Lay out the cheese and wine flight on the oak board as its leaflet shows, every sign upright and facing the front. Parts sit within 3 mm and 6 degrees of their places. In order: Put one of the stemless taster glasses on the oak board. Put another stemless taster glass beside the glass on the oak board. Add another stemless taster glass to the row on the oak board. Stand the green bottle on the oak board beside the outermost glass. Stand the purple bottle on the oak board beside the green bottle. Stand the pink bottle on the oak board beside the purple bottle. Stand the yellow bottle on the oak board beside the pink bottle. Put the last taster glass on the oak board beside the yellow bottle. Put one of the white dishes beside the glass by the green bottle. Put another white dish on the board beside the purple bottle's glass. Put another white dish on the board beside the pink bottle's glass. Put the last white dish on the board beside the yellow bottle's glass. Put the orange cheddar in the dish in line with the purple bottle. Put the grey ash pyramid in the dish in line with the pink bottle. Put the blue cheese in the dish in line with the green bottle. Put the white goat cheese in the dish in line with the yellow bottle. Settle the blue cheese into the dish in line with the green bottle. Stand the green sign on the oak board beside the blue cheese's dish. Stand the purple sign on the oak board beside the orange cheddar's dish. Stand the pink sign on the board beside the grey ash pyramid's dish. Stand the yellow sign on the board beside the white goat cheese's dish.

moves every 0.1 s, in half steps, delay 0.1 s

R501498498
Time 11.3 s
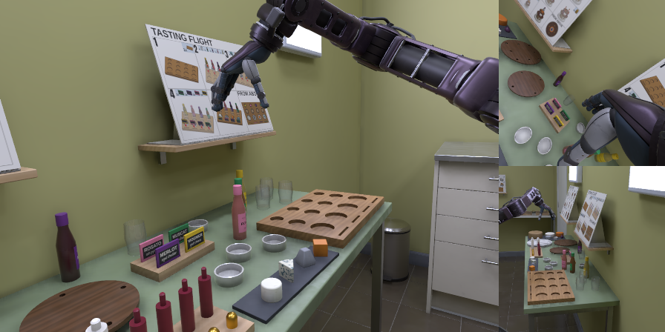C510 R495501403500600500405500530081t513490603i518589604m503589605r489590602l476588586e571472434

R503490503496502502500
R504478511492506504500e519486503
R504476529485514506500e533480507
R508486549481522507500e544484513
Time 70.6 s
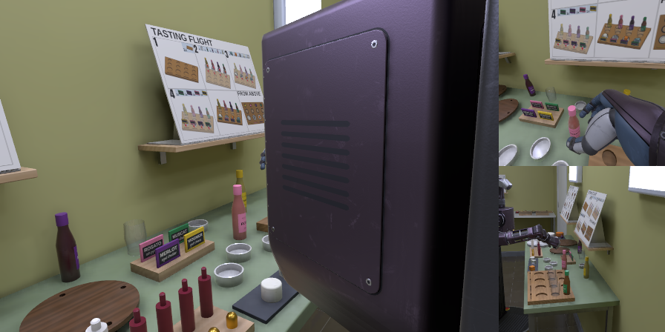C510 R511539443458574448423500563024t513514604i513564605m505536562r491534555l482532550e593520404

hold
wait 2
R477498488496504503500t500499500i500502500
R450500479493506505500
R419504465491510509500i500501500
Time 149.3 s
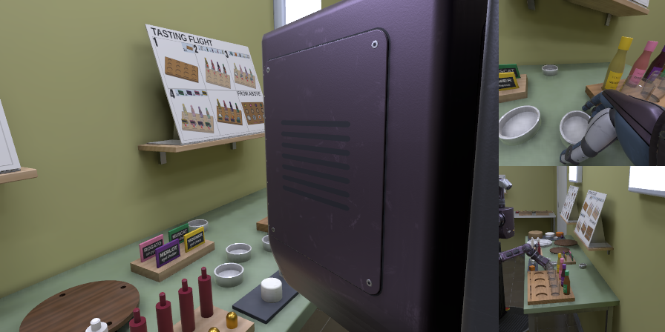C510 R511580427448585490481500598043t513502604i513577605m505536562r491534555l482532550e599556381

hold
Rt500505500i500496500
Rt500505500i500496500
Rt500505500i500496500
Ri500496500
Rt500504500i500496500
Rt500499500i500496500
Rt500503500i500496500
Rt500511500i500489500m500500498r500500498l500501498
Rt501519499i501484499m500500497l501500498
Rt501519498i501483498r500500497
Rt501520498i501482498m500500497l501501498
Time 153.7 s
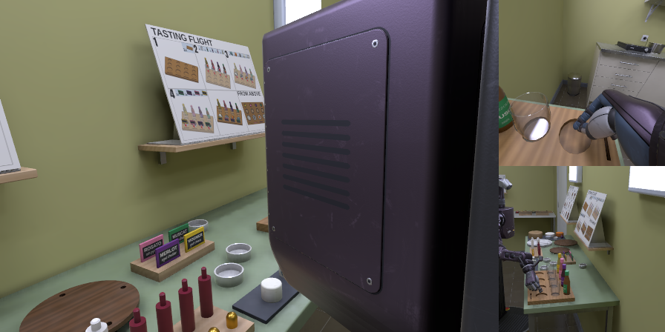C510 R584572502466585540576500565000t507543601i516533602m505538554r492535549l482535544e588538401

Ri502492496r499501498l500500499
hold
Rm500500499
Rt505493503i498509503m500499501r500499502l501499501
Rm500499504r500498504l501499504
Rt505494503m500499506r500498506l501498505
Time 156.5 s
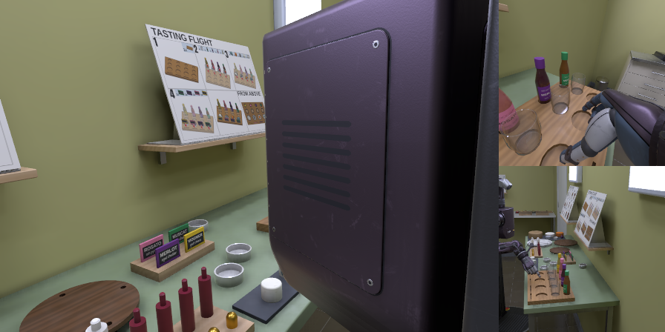C510 R561563464451585522540499592049t513497604i512581606m505537562r492534556l482533550e616536381

R434502401497464501500e534474472
R431502402499464502500e524482479
R430504404500464500500
R428504407500462500500
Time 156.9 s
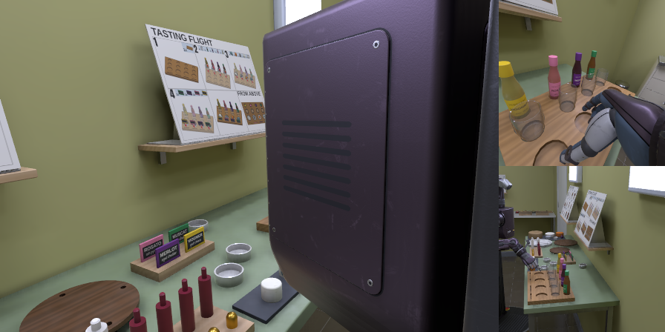C510 R548564445448585510517499599049t513497604i512581606m505537562r492534556l482533550e621532377

R422508411498462499500
R415514416497462501500
R411522428499466502500
R412534444499470502500
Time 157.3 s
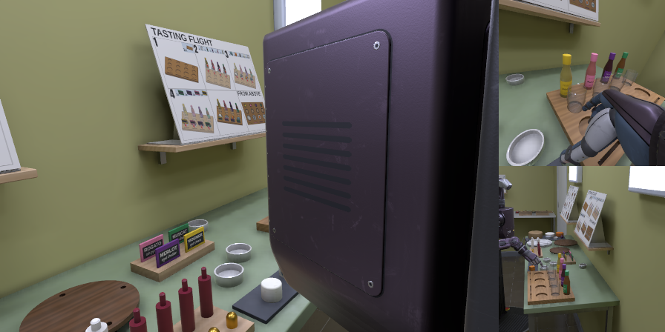C510 R532567428447585496493500600049t513497604i512581606m505537562r492534556l482533550e618538378

R423540461499476502500
R441540475
R466530487500494500500
hold
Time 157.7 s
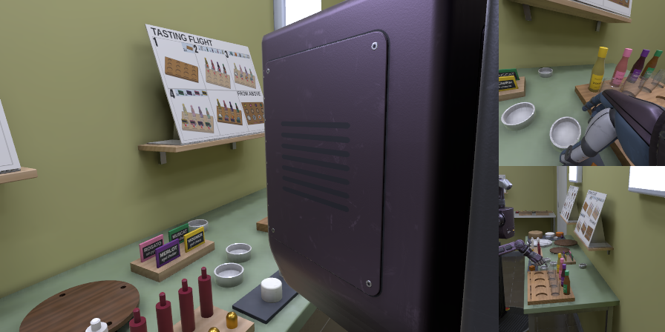C510 R520574423447585490482500598049t513497604i512581606m505537562r492534556l482533550e610549378

R496504498
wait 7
R498500499
hold
hold
R491512500
R483524498
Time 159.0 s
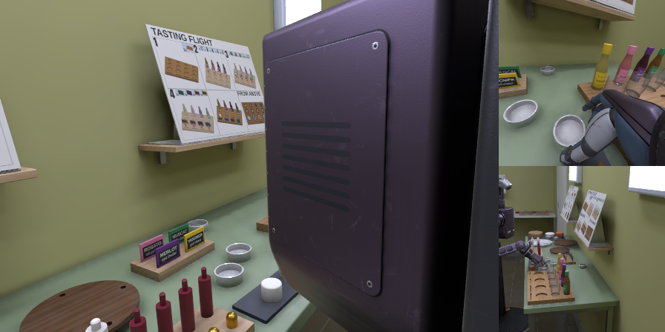C510 R520575423448585490482500598049t513497604i512581606m505537562r492534556l482533550e609550378

R481528497
R484522496
R490514497
hold
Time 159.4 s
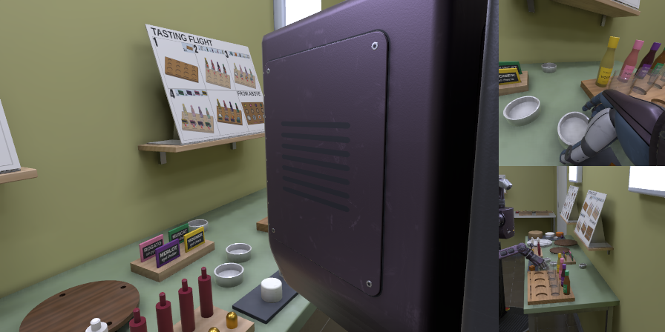C510 R517580422448585490481500598049t513497604i512581606m505537562r492534556l482533550e606554377

R498500499501500498500
hold
hold
hold
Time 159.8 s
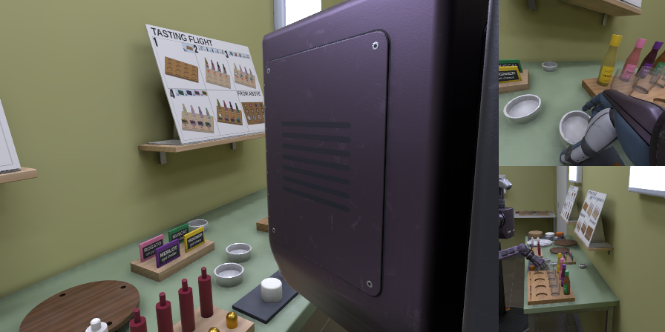C510 R517580422448585490481500598046t513500605i512579606m505537562r492534556l482533550e606554377

Rt499505500i500496500
hold
Rt500505500
Rt500505500i500497500
Rt500504500i500497500
Rt500504500i500497500
Rt500504500i500497500
Ri500497500
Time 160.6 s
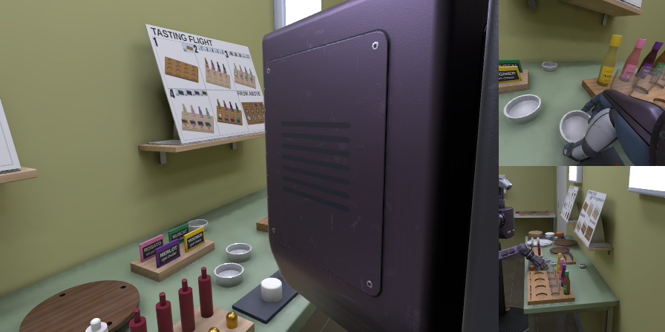C510 R517580422448585490481500598037t512506604i512574606m505537562r492534556l482533550e606554378

Rt500499500i500501500
Rt501505500i501495500r500500499
Rt501513500i501488500m500500497r500500497l500500498
Rt501519499i501482499l501500498
hold
Rt501518497i501482498m500500497r500500498l501500498
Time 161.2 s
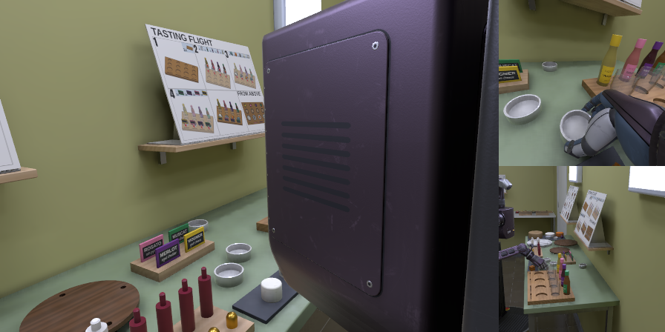C510 R517580422448585490481500598034t513508605i513573606m505537559r492534553l482533548e606554378

Rr500500498
Rm500500497r500500498l500500498
Rt501518498m500500497r500500498l500500498
R498498499
R498490499m500500498r500500498l500500498
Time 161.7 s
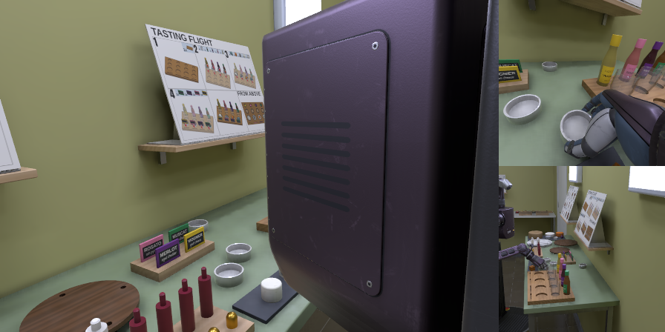C510 R517580422448585490481500598034t513508604i513572605m505537555r492534550l482533545e606554378

R498482499
R501478498m500501498r500501498l500501498
R499480497
R498486499
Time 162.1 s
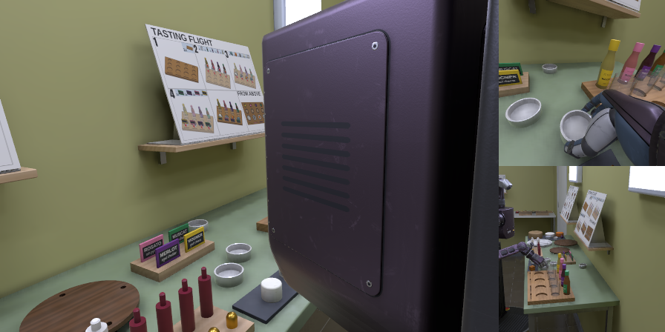C510 R517577422448585490481500598034t513508605i513572605m505538553r492534548l482534543e606553379

hold
Rr500501499l500501500
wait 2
R512484504500506500500
R529468510500514500500
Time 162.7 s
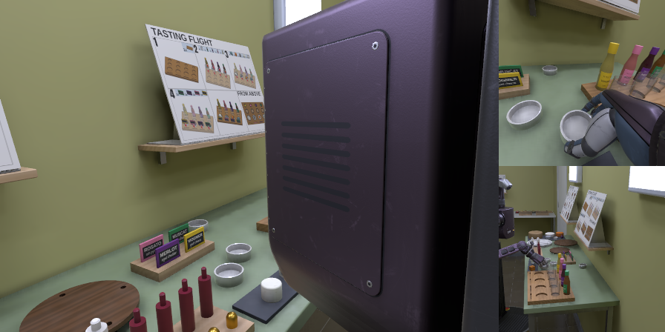C510 R517575423448585491483500598035t513508605i513572605m505538553r492535547l482535543e607552379

R556466522500524500500
R582474533500534500500
R596484544500538500500e559444476
R599488553500540500500
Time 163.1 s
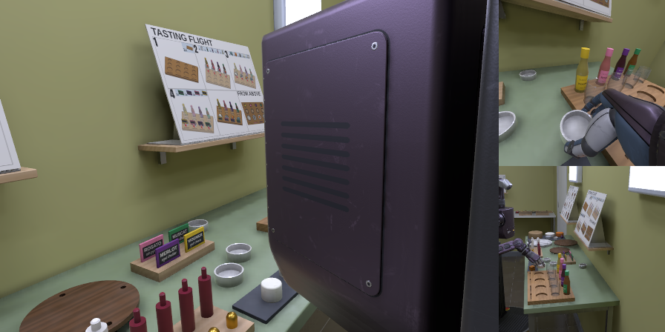C510 R532570429447585501503500600034t513508605i513572605m505538553r492535547l482535543e615544376

R595492564501540498500
R589494572501542498500
R580494581501542498500
R572496588500542500500
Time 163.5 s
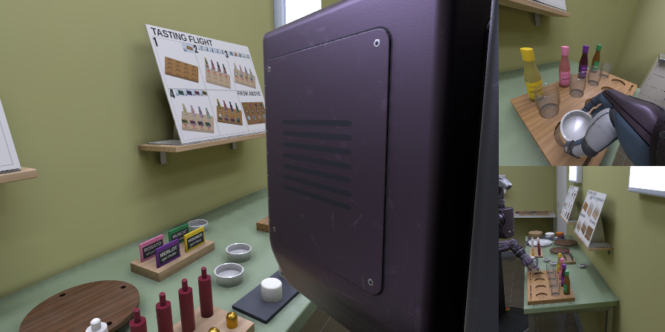C510 R552568446450585517533500594034t513508605i513572605m505538553r492535547l482535543e620538374

R566494594501542498500
R562494599501542498500
R557494599501540498500
R554494601500540500500
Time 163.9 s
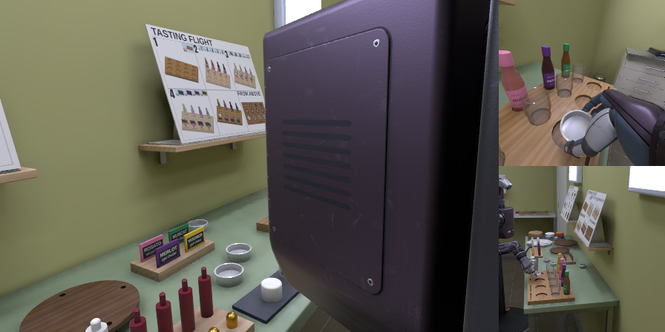C510 R563567463456585529555500584034t513508605i513572605m505538553r492535547l482535543e614541380

R552494601500540500500
R551494602503542499500
R551498602503542499500
R549500601501542498500
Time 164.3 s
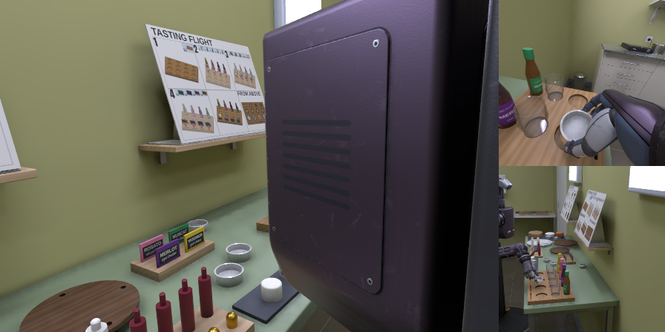C510 R574567483465585540575501566034t513508605i513572605m505538553r492535547l482535543e601544390

R546506595501540498500
R540512585501534498500
R525522557501524498500
R511524530502516496500
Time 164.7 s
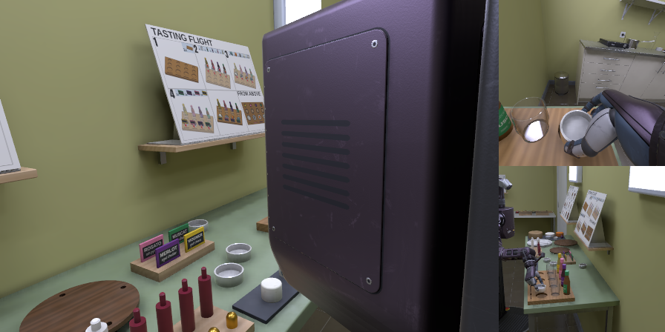C510 R583570500474585546588501547034t513508605i513572605m505538553r492535547l482535543e585539401

R502516510
hold
hold
hold
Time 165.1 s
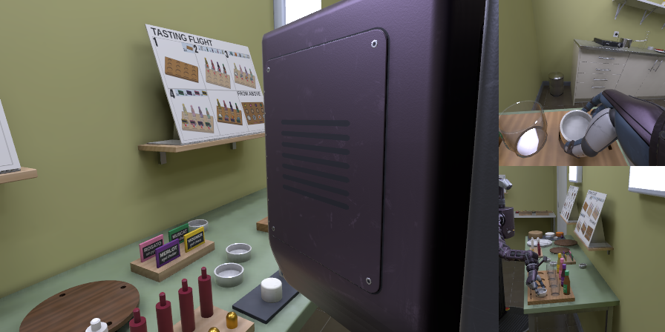C510 R584572502477585548590500544034t513508605i513572605m505538553r492535547l482535543e582539402

Rt500518498r499501500
hold
R499498497
hold
hold
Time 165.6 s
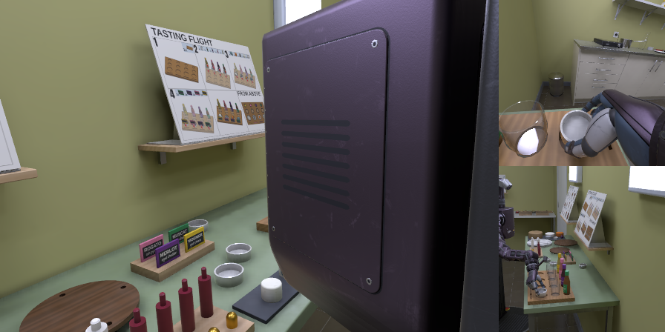C510 R584572502477585548590499544034t512508604i513572605m505538553r491536547l482535543e582539403

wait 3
R500496496
hold
R500496496
hold
hold
R496502498499500502500
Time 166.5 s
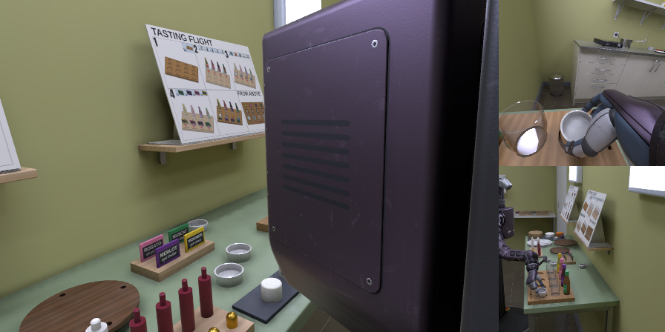C510 R584572502477585548590499544034t512508604i513572605m505538553r491536547l482535543e582539402

R496506498
R496508498499500502500
R497508496
R499508497
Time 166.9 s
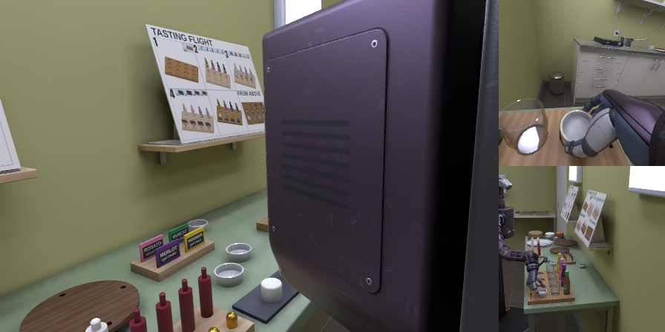C510 R584573502476585547590501544034t512508604i513572605m505538553r491536547l482535543e582539403

R499508497
R499508497
R497508496
hold
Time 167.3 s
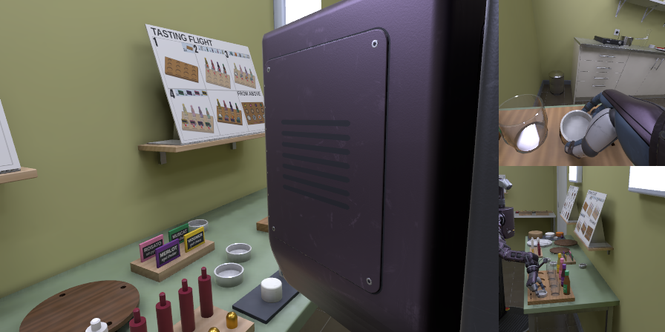C510 R583575502476585547590501544034t512508604i513572605m505538553r491536547l482535543e581540402

R499500497
hold
Rt502518498
hold
hold
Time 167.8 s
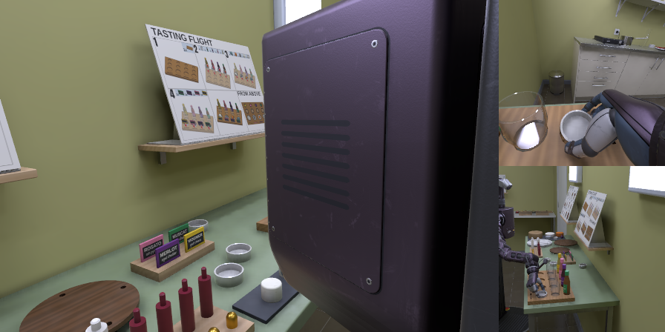C510 R583576502476585547590501544034t512508604i513572605m505538553r491536547l482535543e581540402

Rt501509500i501491500
R499496497t499500500i500501500
Rt499498500i500502500
R500494496t500496500i500504500
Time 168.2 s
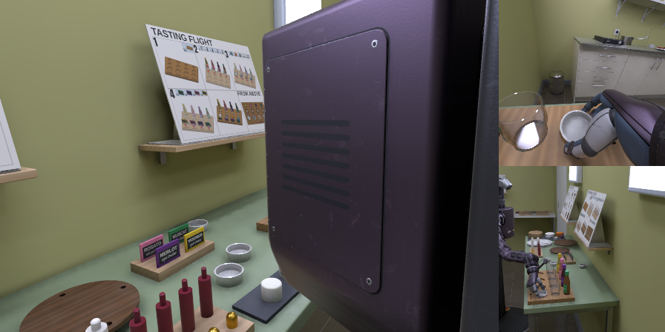C510 R583576502476585547590501544037t512506605i513574605m505538553r491536547l482535543e581540402

R505478487t500492500i500507500m500499502r500500501l500500501
R506460476t501493500m500499506r500498505l501498504e540500487
R492440467500494500500i500503500m500498506r500499503l500499503
R471428460500486500500t501499500m500499506r500498505l501498504
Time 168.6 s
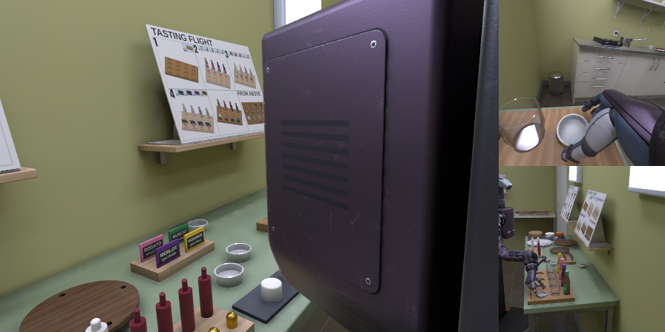C510 R584569498476585547589500545047t512499605i513580605m505536558r491535551l482534546e587540400

R442424459500478500500m500500504r500499504l500499503
R420424459500472500500m500501503
R405430463500468500500
R398436466499466502500r500500501l501500501e507476508
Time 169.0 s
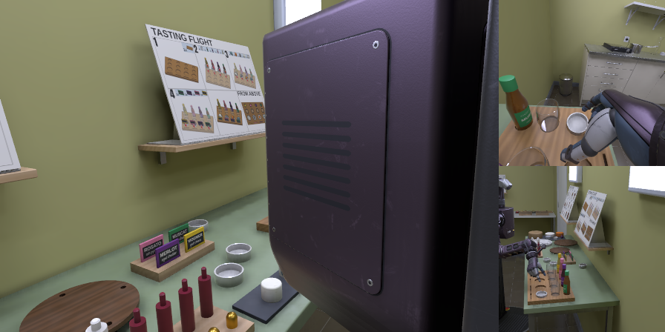C510 R570555491469585543581500559047t513499605i513580605m505537562r491534554l482533549e591540398

R394444466499464502500e506464514
R392448465499464502500e505458516
R389456466500464500500e493464519
R384462468500464500500e483468520
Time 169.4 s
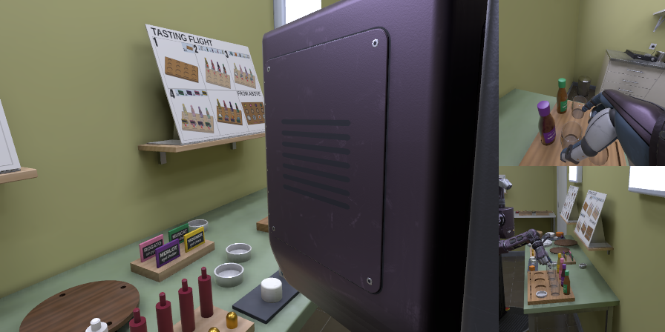C510 R546545484459585533563500578047t513499605i513580605m505537562r491534555l482533550e592533401

R380472471500462500500e475468523
R380480475499464502500e469464525
R378492479499464502500e462464526
R378502480499466502500e455474522
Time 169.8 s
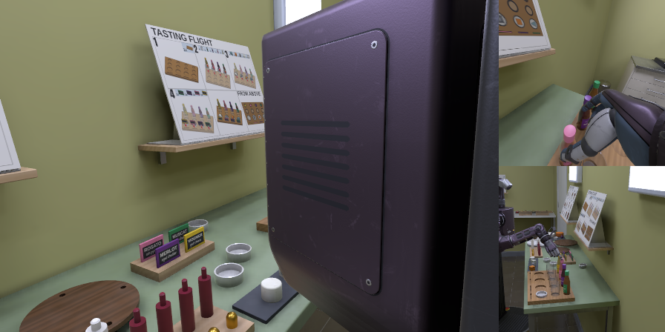C510 R526542479453585523545500589047t513499605i513580605m505537562r491534555l482533550e585527406

R381516478500466500500e449494517
R384528472502464501500e447510511
R387538467502462501500
R393544464500464500500
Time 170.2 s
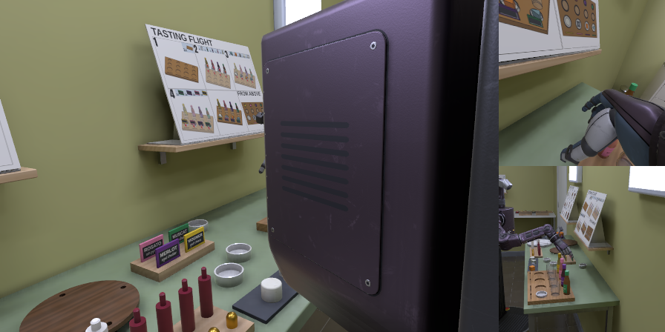C510 R503547474449585512522500597047t513499605i513580605m505537562r491534555l482533550e575527409

R395550460500464500500
R397554459502464501500
R401558461501466503500
R403562462499470502500
